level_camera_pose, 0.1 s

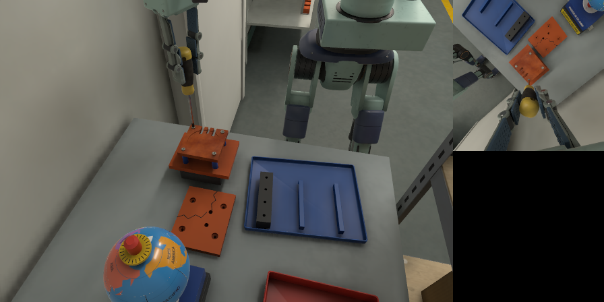R -90 328 513, -1 100 0, -65 -1 -76, 32. Base. Camera 589, -2 75 66, 100 3 0
R478582378499600500435499424032 B500500500

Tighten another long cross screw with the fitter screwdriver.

R477582378499600500408499462023
